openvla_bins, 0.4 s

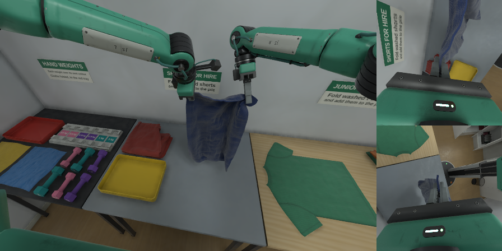R 220 -93 562, 15 97 20, -26 23 -94, 5. L 12 -108 579, 16 35 92, -8 94 -34, 3. Base. Head 9 43. Camera 1643, 0 -73 -69

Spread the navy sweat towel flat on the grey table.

128 131 125 121 130 125 0 126 130 126 127 127 129 0 128 128 128 128 128
